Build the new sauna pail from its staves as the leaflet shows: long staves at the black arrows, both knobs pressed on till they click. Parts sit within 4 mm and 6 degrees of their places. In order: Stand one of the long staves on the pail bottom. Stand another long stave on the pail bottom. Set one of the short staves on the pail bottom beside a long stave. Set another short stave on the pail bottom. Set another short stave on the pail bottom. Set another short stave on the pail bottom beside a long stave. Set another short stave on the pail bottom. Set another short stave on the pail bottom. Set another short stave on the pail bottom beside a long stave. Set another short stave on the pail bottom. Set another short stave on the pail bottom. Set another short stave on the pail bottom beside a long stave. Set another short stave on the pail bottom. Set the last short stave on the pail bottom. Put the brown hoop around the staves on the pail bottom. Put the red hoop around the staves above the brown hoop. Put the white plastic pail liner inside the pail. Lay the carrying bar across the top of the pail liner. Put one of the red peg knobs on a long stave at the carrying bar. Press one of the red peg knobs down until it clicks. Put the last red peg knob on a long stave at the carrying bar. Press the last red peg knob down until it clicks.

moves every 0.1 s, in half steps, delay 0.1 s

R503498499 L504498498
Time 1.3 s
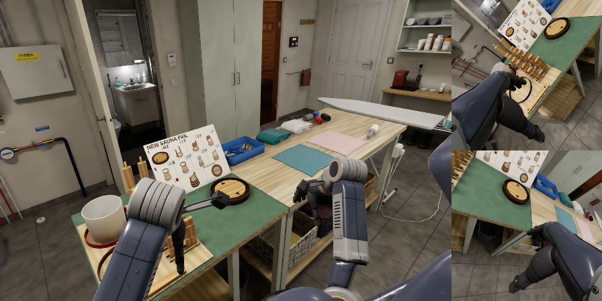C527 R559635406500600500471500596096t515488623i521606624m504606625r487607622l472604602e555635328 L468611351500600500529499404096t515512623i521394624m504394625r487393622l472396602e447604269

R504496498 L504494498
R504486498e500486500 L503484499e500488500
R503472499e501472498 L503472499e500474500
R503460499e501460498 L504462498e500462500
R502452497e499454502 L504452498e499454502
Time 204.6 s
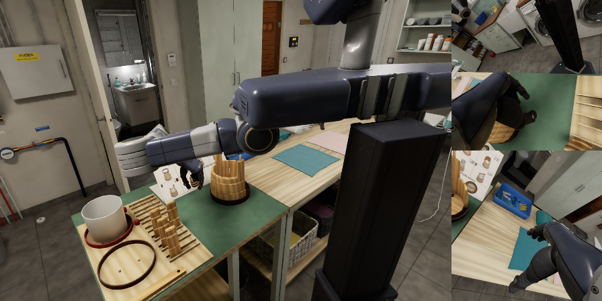C527 R595605518500600500451500587096t515488623i521606624m504606625r487607622l472604602e668592464 L463641450502600500402502519015t515474624i515433625m507457574r490460566l478461560e443572386

L470510431499538502500e501488484
L470510431499536502500e502488478
L470510431500536500500e503490476
L468510430500538500500e504490474
L470510431499538502500e504490479
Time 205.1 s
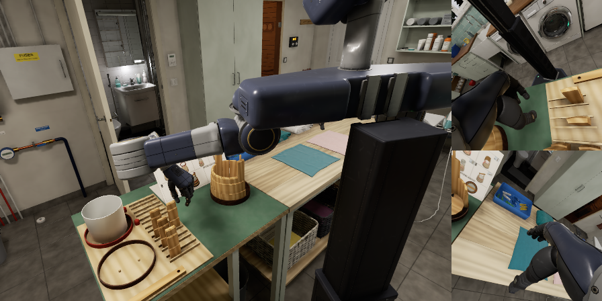C527 R595605518500600500451500587096t515488623i521606624m504606625r487607622l472604602e668592463 L454644431501600500415501552015t515474624i515433625m507457574r490460566l478461560e444569379

L471512434499536502500e504484479
L471516437499534502500
L478522448500528500500
L486526465500518500500
L495518482499508502500
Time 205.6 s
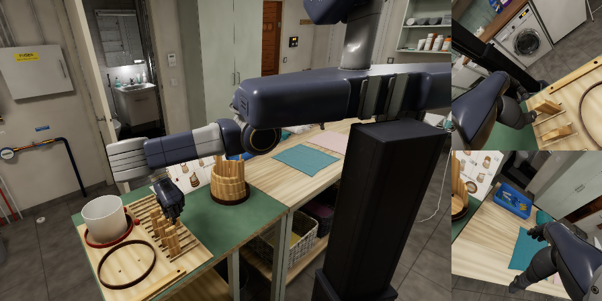C527 R595605518500600500451500587096t515488623i521606624m504606625r487607622l472604602e668592463 L446649415501600500435501576015t515474624i515433625m507457574r490460566l478461560e445566372

hold
L501500498
hold
L504502498
L504514498502502501500
L504528500
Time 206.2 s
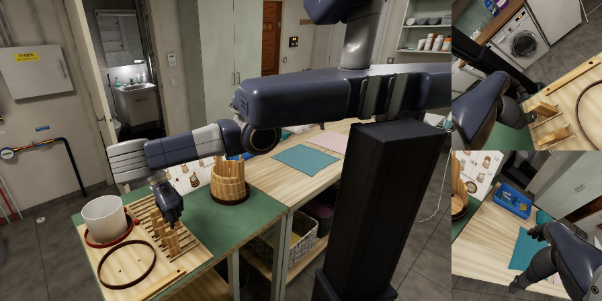C527 R595605518500600500451500587096t515488623i521606624m504606625r487607622l472604602e668592464 L445651414500600499436501577015t515474624i515433625m507457574r490460566l478461560e445567372

L503534499
L501532498
L503518499
hold
L502500497
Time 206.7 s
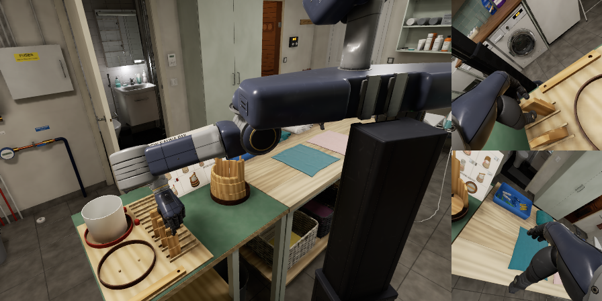C527 R595605518500600500451500587096t515488623i521606624m504606625r487607622l472604602e668592464 L446658414500600500437500578015t515474624i515433625m507457574r490460566l478461560e446572373

Lt500496500i500503500
Lt500495500i500504500
hold
Lt500496500i500504500
Lt500496500i501504500
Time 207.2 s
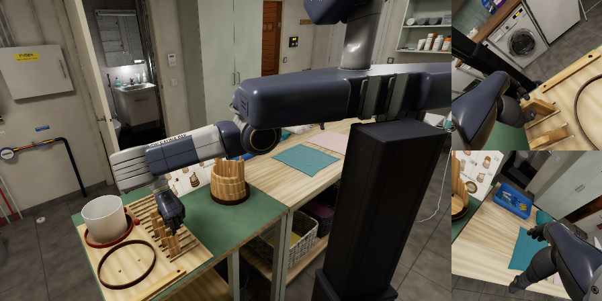C527 R595605518500600500451500587096t515488623i521606624m504606625r487607622l472604602e668592463 L446659414500600500437500578009t515470624i515436625m507457574r490460566l478461560e446572373

Lt500496500i501504500
Lt500496500i501504500
Lt500496500i500504500
Lt500496500i500504500
Lt500497499i500503499l501500499
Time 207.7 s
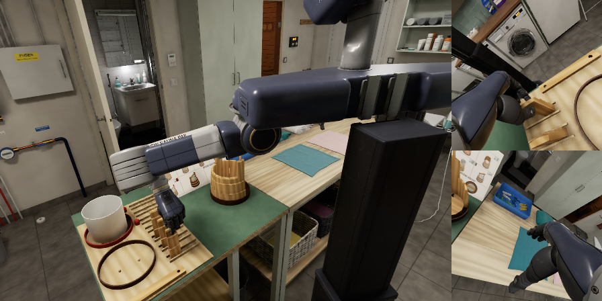C527 R595605518500600500451500587096t515488623i521606624m504606625r487607622l472604602e668592463 L446659414500600500437500578002t515465625i516440626m507457574r490460566l478461560e446572373

Lt501493497i501506497m500500497r500500498l501499498
Lt501492497i501507497r500500497l501500497
Lt500491497i501508497m500500497l501500497
Li501508498m500500497r500500497l501500497
Lm500500497r500500497
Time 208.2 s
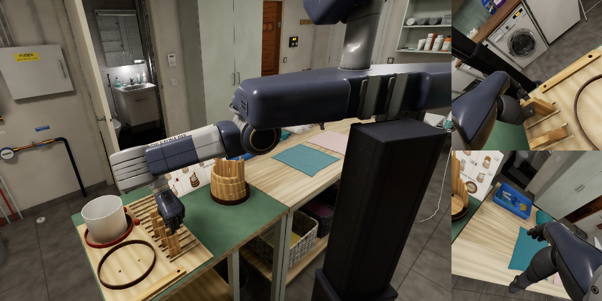C527 R595605518500600500451500587096t515488623i521606624m504606625r487607622l472604602e668592463 L446659414500600500437500578000t515464624i516441625m507456571r490460563l479461557e446572373

Lt501492498m500500497l500500498
Lm500500497r500500497l500500498
L501494498
L503472499m500500497r500499497l500499498e497482501
L503446499e497464493
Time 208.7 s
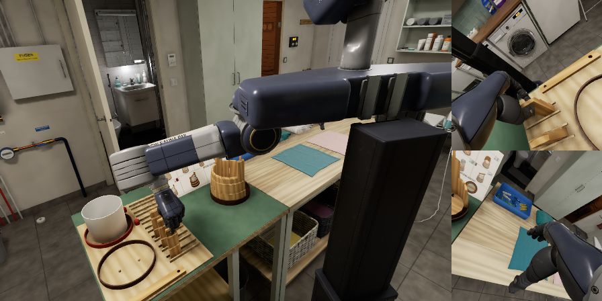C527 R595605518500600500451500587096t515488623i521606624m504606625r487607622l472604602e668592463 L446658414500600500437500578000t515464624i516442625m507456567r490460560l479461554e446572373

L501420498m500500497r500499498l500499498e499446487
Re499498502 L503402502501498498500e498424496
L509398515501492498500e500424504
L516406534500486500500m499499499r500499499l500499499e499456509
L525430561502478501500
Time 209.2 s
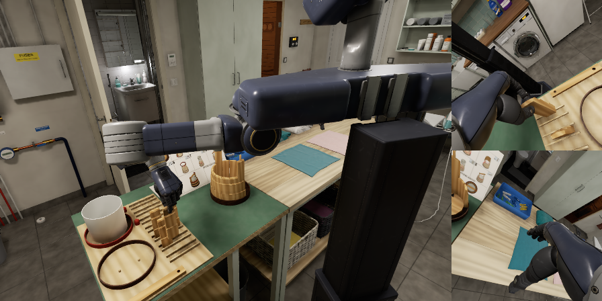C527 R595605518500600500451500587096t515488623i521606624m504606625r487607622l472604602e668592464 L447634417500600500434500575000t515464624i516442625m507456564r490459557l478459552e445555371

L535454584503470502500
L540474594503464502500r499498499
L541484597503462502500e486510562
L542488598503462502500e489504562
L542488598502464504500e493502564
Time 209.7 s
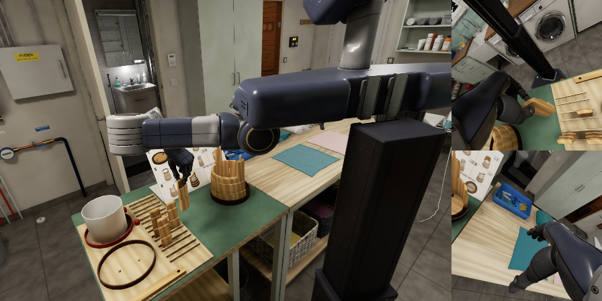C527 R595605518500600500451500587096t515488623i521606624m504606625r487607622l472604602e668592464 L456624441497600502414497551001t515464624i516442625m506455563r490457556l478459551e443555382

L543488596502464504500e495504563
L543488596502462504500e498506563
L545488597502462504500e502502565
L546488595504462505500e505500567
L550488593504462505500e508494562
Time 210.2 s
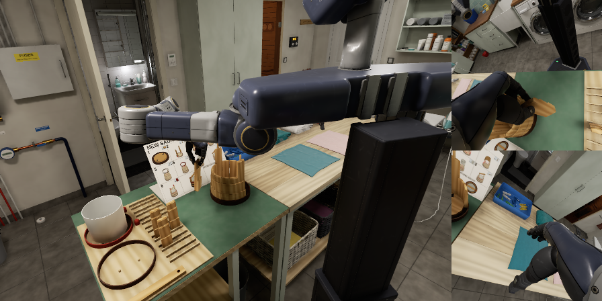C527 R595605518500600500451500587096t515488623i521606624m504606625r487607622l472604602e668592463 L468621468493600500402493518001t515464624i516442625m506455563r490457556l478458551e442555400

L554490591502464504500e511496564
L556488587502464504500e515496566
L559488587502462504500e519490564
L561488586501462506500e524486567
L565488584501462506500e529486570
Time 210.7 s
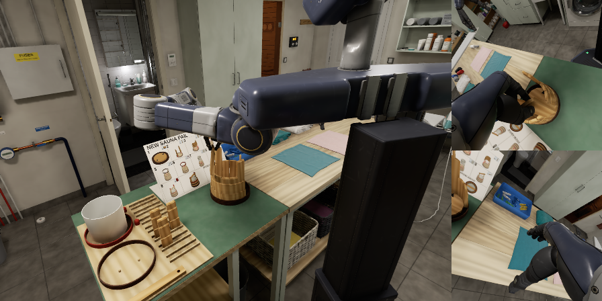C527 R595605518500600500451500587096t515488623i521606624m504606625r487607622l472604602e669592463 L482618491490599498402489486001t515464624i516442625m506455563r490457556l478458551e446553418

L568490583502462504500e534482569
L569490582500464504500e542480572
L570488580500464504500e548482573
L570488580500462504500e556484573
L569488582500462504500e564484571
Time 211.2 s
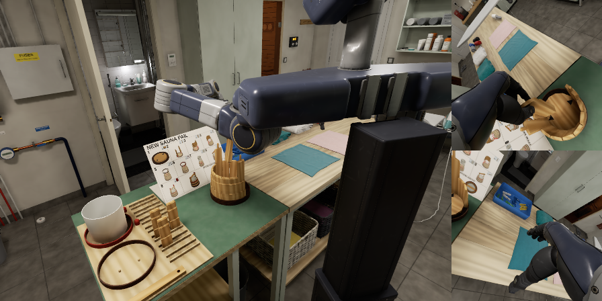C527 R595605518500600500451500587096t515488623i521606624m504606625r487607622l472604602e669592463 L503615516487599491415485450001t515464624i516442625m506455563r490457556l478458551e456548437

L568490579500464504500e573486572
L564504574500464504500e574496566
L557524567501466503500e571510557
L535554541501476503500e550530541
L514576516501486503500e526540523
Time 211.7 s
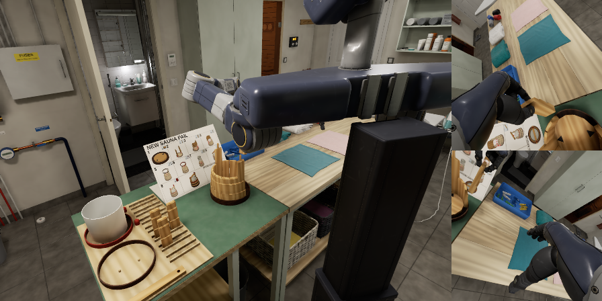C527 R595605518500600500451500587096t515488623i521606624m504606625r487607622l472604602e669592463 L519616536488598485435481427001t515464624i516442625m506455563r490457556l478458551e475546455

L498588496e509544513
L487588487e498546503
L486586481e494550501
L487582483e499548502
L492572486
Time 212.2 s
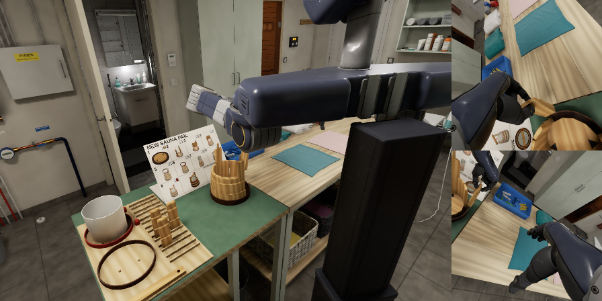C527 R595605518500600500451500587096t515488623i521606624m504606625r487607622l472604602e669592463 L520641536488598484439480423001t515464624i516442625m506455563r490457556l478458551e478557459

L495556490502500501500
L495530492
hold
hold
hold
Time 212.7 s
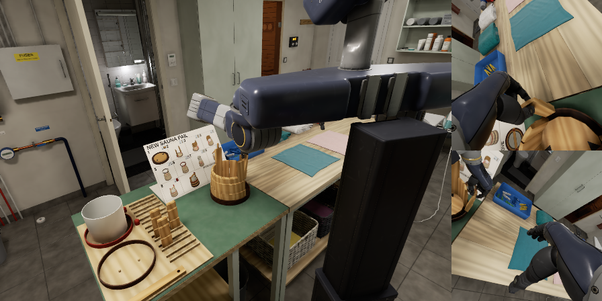C527 R595605518500600500451500587096t515488623i521606624m504606625r487607622l472604602e669592463 L518652534488598485439481423001t515464624i516442625m506455563r490457556l478458551e477564458

hold
hold
L499498497
hold
hold
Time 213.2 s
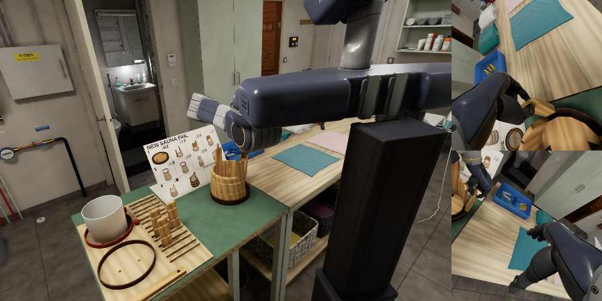C527 R595605518500600500451500587096t515488623i521606624m504606625r487607622l472604602e669592463 L518651534488598485439481423001t515464624i516442625m506455563r490457556l478458551e477564458

L490500489502500497500
L483502482503498495500
L481504481
L485504486
L491504492
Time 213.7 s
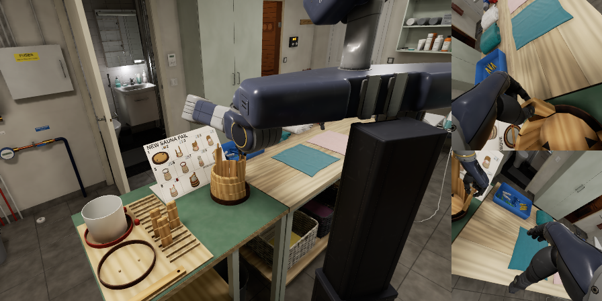C527 R595605518500600500451500587096t515488623i521606624m504606625r487607622l472604602e669592463 L515652531490599486440483422001t515464624i516442625m506455563r490457556l478458551e473565456

L496504495
L499506497
L500504500
L501502503
L504500505
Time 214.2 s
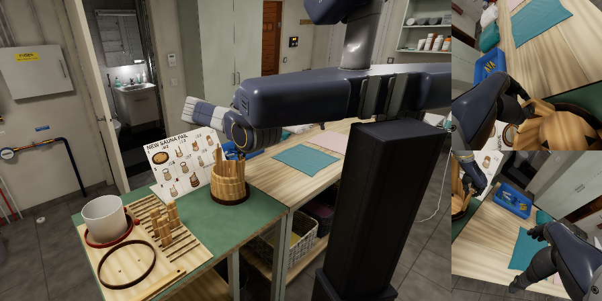C527 R595605518500600500451500587096t515488623i521606624m504606625r487607622l472604602e669592463 L514654532490599486440483422001t515464624i516442625m506455563r490457556l478458551e473566455

L507500507
L507502504
L502502497504500498500
L494502491508500495500
L486502481510500492500
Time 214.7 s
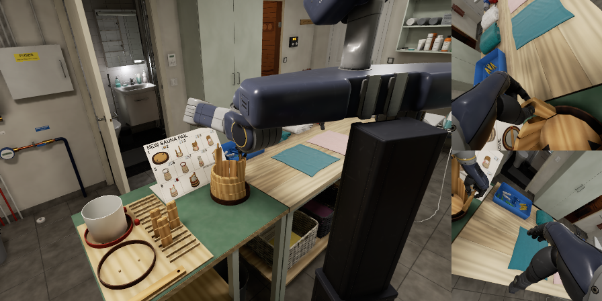C527 R595605519500600500451500587096t515488623i521606624m504606625r487607622l472604602e669592463 L516655533491599487440484422001t515464624i516441625m506455563r490457556l478458551e474567456

L483502475515500488500e459512464
L481504474517500487500e458518462
L483506475515500488500e464526460
L489502484510500492500
hold
